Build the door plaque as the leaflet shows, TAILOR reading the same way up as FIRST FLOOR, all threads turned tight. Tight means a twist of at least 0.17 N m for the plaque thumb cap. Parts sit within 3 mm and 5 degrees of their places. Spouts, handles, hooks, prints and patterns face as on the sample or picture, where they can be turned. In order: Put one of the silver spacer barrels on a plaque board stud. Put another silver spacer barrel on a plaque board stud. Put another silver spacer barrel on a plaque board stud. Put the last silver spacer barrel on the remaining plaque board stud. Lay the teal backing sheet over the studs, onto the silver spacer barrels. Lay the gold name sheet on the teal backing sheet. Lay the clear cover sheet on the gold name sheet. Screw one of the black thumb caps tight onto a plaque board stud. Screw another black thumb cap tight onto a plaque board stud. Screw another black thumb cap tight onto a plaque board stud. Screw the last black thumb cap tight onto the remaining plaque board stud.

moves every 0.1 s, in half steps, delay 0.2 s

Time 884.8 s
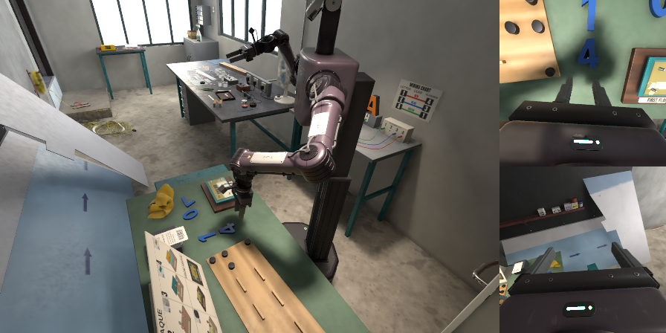C534 R472572603407530480479502598110e576606646 L490695445492600496458500591038e546596400

L530508444505468491500
L532520439506474492500
L525542451
L517560470500496500500
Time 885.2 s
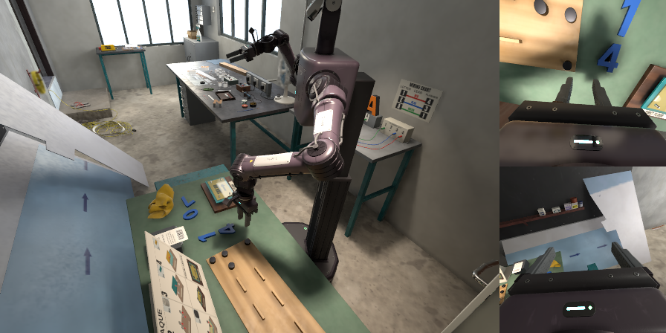C534 R472572603407530480479502598110e576606646 L496697434499600499436500577038e551591397

L509560489
L503544497
L502522501
L502506501
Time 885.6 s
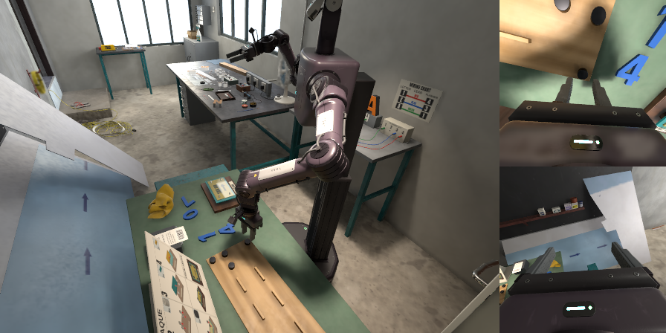C534 R472572603407530480479502598110e576606646 L499709428500600500433500575038e551595398

hold
hold
hold
hold
